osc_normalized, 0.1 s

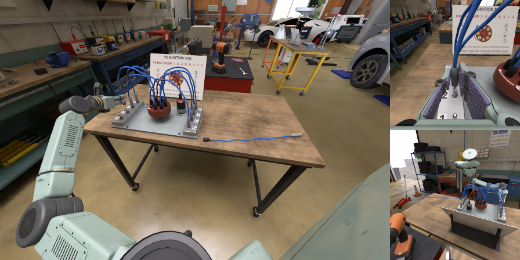R 1001 0 997, 71 -61 -35, -65 -76 1, 16. Base. Head -29 41. Camera 230 -40 1349, 66 -36 -66, -48 -88 0

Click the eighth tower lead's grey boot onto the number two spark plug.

[0.000, 0.000, -0.023, 0.004, 0.005, 0.002, 1.00, 0.000, 0.000, 0.000, 0.000, 0.000]
